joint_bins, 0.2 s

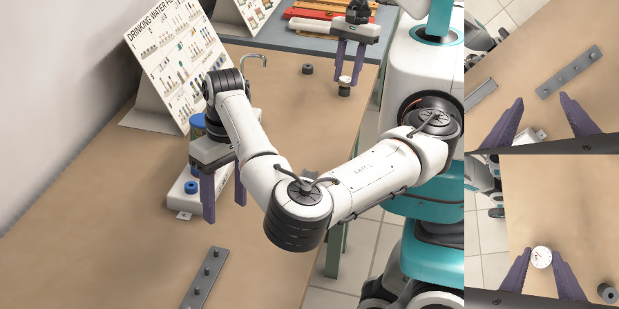R joints 121 108 -119 112 -87 90 -70, 300 -480 908, 5 20 -98, 97 -25 0, 40. L joints 94 64 -83 118 -83 99 -155, 391 283 998, 0 0 -100, 48 88 0, 69. Torso joints 370. Base. Camera 51 1238 1807, 27 -78 -56, -95 -32 0

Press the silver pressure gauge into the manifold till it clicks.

129 127 138 129 132 138 130 2 128 128 128 128 128 128 128 136 128 128 128 128
